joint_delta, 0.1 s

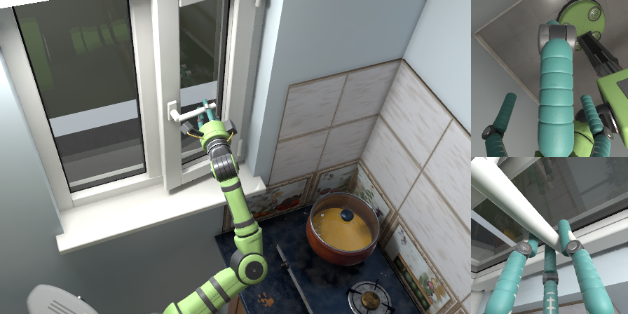R joints 141 75 -97 82 -105 47 -75, 565 -523 1600, 99 -13 -2, 3 2 100, 25. L joints 159 32 -130 83 142 -105 37, 403 214 1440, 0 0 -100, 0 -100 0, 102. Torso joints 874. Camera -407 -132 2694, 55 -29 -78, -38 -92 7

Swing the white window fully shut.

R486477491507410489591475 L499499500501500501501500
